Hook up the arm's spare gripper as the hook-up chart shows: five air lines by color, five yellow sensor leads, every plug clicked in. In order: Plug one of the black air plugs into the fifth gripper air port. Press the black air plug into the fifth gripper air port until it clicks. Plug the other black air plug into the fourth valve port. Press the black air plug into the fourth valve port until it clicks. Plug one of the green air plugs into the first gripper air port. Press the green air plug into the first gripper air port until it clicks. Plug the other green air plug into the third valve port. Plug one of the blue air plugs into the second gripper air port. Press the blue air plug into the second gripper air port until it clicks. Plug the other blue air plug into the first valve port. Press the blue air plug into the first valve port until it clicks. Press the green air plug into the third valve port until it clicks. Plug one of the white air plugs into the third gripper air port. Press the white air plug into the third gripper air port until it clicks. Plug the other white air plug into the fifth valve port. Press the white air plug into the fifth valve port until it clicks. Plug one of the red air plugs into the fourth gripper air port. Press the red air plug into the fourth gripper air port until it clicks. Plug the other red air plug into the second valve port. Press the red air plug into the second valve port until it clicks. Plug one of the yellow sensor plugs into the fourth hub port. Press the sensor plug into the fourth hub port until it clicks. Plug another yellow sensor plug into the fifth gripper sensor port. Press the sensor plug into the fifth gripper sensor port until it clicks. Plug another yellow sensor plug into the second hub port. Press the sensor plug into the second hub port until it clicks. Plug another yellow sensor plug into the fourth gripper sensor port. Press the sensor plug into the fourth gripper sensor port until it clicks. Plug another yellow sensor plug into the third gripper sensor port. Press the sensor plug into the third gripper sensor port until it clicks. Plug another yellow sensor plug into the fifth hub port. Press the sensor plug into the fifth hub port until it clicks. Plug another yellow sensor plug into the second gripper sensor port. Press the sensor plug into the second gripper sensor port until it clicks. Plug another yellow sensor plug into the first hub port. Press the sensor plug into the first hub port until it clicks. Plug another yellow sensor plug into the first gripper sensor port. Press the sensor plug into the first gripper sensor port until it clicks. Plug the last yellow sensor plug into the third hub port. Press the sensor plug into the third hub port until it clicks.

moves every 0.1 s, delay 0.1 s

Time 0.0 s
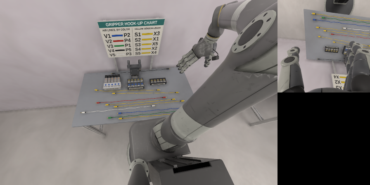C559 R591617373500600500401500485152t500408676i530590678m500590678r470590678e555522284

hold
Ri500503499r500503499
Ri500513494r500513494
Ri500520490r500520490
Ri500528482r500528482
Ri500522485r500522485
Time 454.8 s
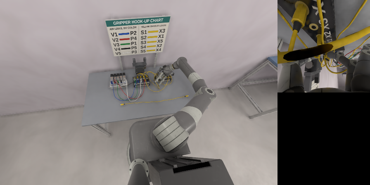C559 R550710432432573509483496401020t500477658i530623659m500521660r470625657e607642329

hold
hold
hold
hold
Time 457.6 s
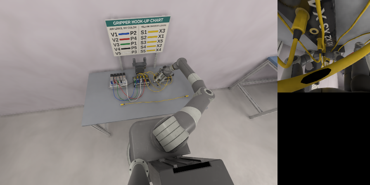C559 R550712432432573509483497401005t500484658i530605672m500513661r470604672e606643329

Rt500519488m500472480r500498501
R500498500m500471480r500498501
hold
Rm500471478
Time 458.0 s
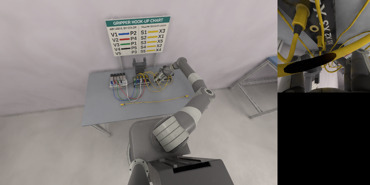C559 R550711432432573509483497401004t500484658i530602674m500512662r470600674e606643329

Rm500470478r500498501
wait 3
R500500499
R500499499
hold
R500499500
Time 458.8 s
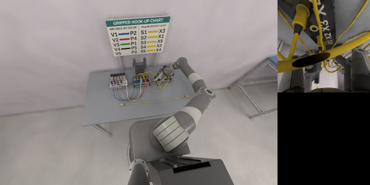C559 R550711432432573509483497401004t500485658i530602674m500512663r470598675e607643329

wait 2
Rt500517489i500503498m500473479r500502499
Rt500507495i500513492m500487489r500512493
Rt500495499i500520485m500504496r500516490
Rt500490501i500519486m500510498r500522484
Rt500489501i500511491m500512498r500518487
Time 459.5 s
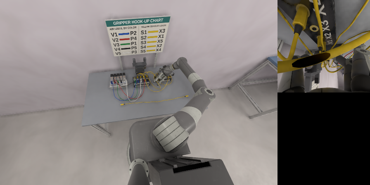C559 R550711432432573509483496401005t500484658i530609670m500513661r470607670e607643329

Rt500493500i500507494m500509501
Rm500503500
Rt500500499
R500499500
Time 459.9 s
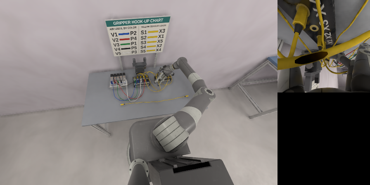C559 R550710432432573509483496401024t500475658i530616665m500523660r470624658e607643329

R500498500
R501496499
R503492499
R506486499
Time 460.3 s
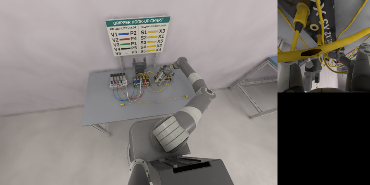C559 R551709432432573509483496401024t500475658i530616664m500523660r470624657e607642329

R508480499
R509474499
R510467498
R511463497
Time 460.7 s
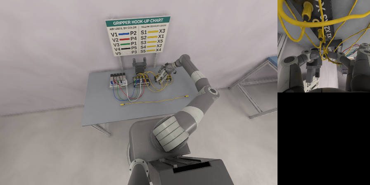C559 R554701431432573509483497402024t500475658i530616664m500523660r470624657e609637327

R509460497e507481496
R502463493499499500500e507483494
R493471487499498500500
R482482481499496500500
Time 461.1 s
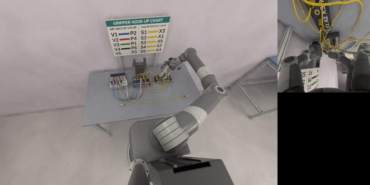C559 R557684429433573509483496402024t500475658i530616664m500523660r470624657e613628325

R472492475499495500500
R464500471499495501500
R461504469499495501500e506506489
R459505468498495501500e504506492
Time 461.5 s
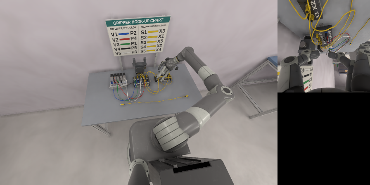C559 R546679419432573504489495401024t500475658i530616664m500523660r470624657e617625320

R459505468498495500500e502504496
R459505467498495500500e501502498
R459505467498495501500e500504499
R460505468499494501500e499503501
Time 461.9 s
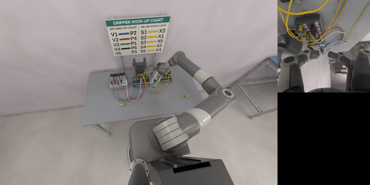C559 R527681404432574498496493400024t500475658i530616664m500523660r470624657e619626317

R460506468499494500500e498502503
R459506467498495500500e496503506
R459505467498495500500e495502508
R459505468499495500500e493504510
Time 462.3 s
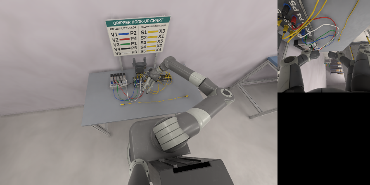C559 R509684389433573491504491400024t500475658i530616664m500523660r470624657e618628319

R460505468499495500500
R459505467498495501500
R460505468499495501500e488503516
R461508469499495500500e487506517
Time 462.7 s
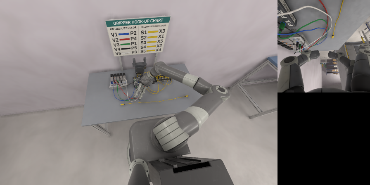C559 R491687374434573484512489401024t500475658i530616664m500523660r470624657e614628324

R464512472499496500500e484508518
R469517476499496500500e486511515
R474524479499497500500e485516513
R478530482499498501500e487520509
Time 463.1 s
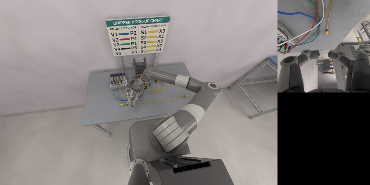C559 R476691363435573479518488402024t500475658i530616664m500523660r470624657e607631332

R482534485500498501500e488522506
R485533488500498500500e488522505
R487529489e488519504
R490523491e491514502
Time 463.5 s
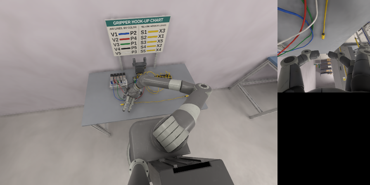C559 R466706354436572475522487403024t500475658i530616664m500523660r470624657e601641335

R493515494500500500500e494510501
R496508497
R499503499
hold
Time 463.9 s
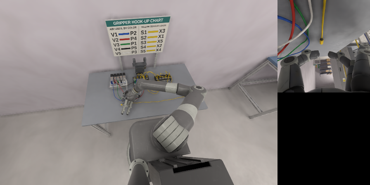C559 R462714351436572475522486404024t500475658i530616664m500523660r470624657e598646336

hold
hold
R500503501
R500507501500501500500
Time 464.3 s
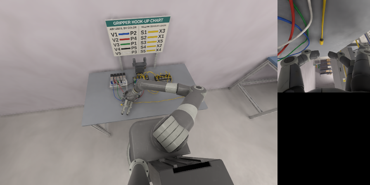C559 R463714351436572475522486403024t500475658i530616664m500523660r470624657e599646336

R500511500500502500500
R500514500500503500500
R500515500e499501501
R500515500500502500500e498494505
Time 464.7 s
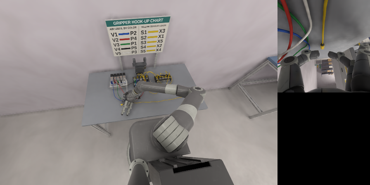C559 R462720352435572477519486403024t500475658i530616664m500523660r470624657e598648335

R500512500
R501509500
R501506501
R500505501i500506495
